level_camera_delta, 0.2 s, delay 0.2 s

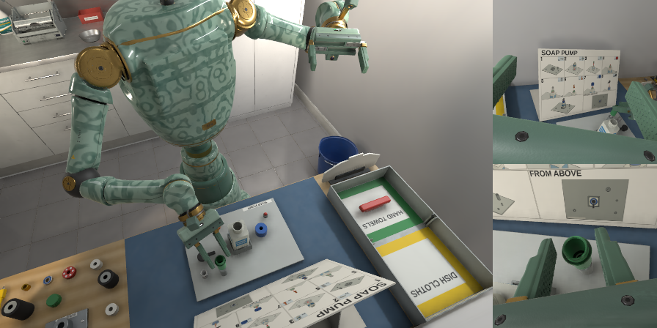R -97 691 251, 47 65 -60, -78 0 -62, 40. L 212 335 581, -9 15 -98, -100 -4 9, 110. Base. Camera 1670, -3 77 64, 100 3 0

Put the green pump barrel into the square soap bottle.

R500500500500500500478 B500500500
